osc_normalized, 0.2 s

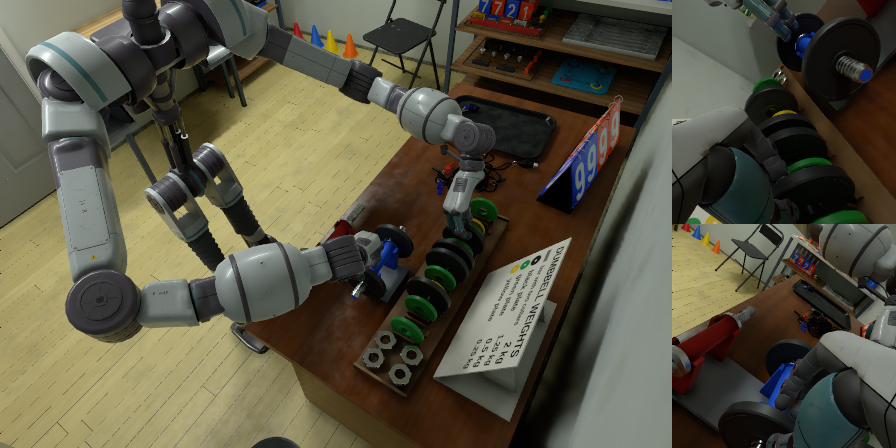R 612 -11 147, 0 6 -100, -10 99 6, 27, tips 21 34 153, 30 82 155, 6 82 154. L 771 265 122, 34 -1 -94, 2 100 0, 9, tips 21 -43 153, 29 -73 154, 5 -73 155. Base. Camera 990 -549 1090, -42 50 -75, 82 56 -9

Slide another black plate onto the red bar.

[0.000, 0.000, 0.000, 0.000, 0.000, 0.000, 0.55, 0.000, 0.000, 0.000, 0.000, 0.000, 0.000, 0.000, 0.000, 0.000, 0.000, 0.000, 0.000, 0.000, 0.000, 0.000, 1.00, 0.000, 0.000, 0.000, 0.000, 0.000, 0.000, 0.000, 0.000, 0.000, 0.000, 0.000, 0.000]
